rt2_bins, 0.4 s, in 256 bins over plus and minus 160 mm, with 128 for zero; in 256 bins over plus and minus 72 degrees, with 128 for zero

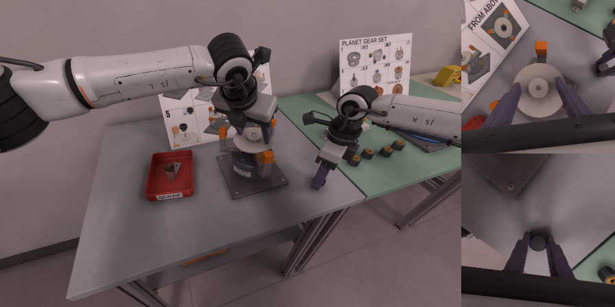R 517 -273 16, 0 0 -100, 77 -64 0, 32. L 578 -74 151, 43 -26 -87, -52 -86 1, 70. Head -1 43. Camera 153 -2 475, 73 -1 -68, -2 -100 0

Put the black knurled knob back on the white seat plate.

0 128 128 133 128 128 130 254 128 128 134 128 128 128 116 128 128
